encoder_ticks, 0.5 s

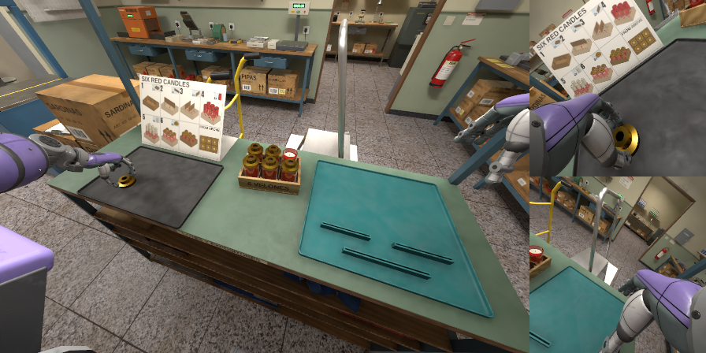R joints 119 66 -79 115 -106 82 -130, 497 -253 307, 0 0 -100, 100 0 0, 96, tips 15 -12 123, 21 106 124, 4 106 125, -13 107 122. L joints 69 81 -79 45 143 -41 -62, 402 673 31, 0 0 -100, -100 -1 0, 51, tips 15 -14 124, 24 -80 126, 6 -80 125, -10 -40 66. Torso joints 477. Base. Camera 139 26 508, 66 23 -72, 32 -95 0
3406,2797,1151,3362,836,2981,566,96,15,-12,123,21,106,124,4,106,125,-13,107,122,2836,2965,1151,2563,3676,1585,1341,51,15,-14,124,24,-80,126,6,-80,125,-10,-40,66,477,0,0,2048

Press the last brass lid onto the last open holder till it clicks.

3406,2797,1151,3362,836,2981,566,96,15,-12,123,21,106,124,4,106,125,-13,107,122,2836,2964,1151,2559,3677,1583,1339,40,15,-19,124,24,-75,125,6,-75,125,-10,-41,66,477,0,0,2048
